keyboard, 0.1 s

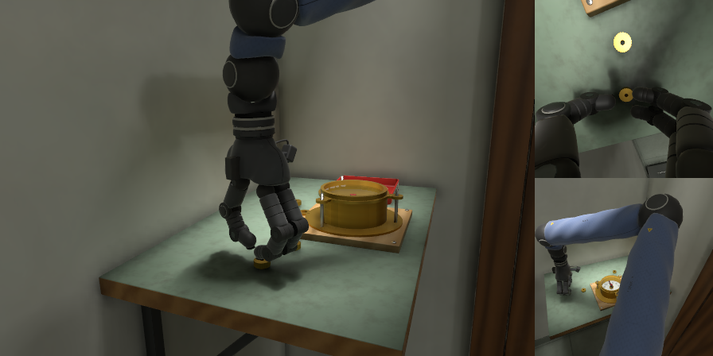R -20 252 569, 0 100 0, 68 0 -74, 24, tips 0 -24 158, 15 22 160, -15 22 160. Base. Camera 279, -1 23 97, 100 3 0

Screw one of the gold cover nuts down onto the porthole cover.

> f3
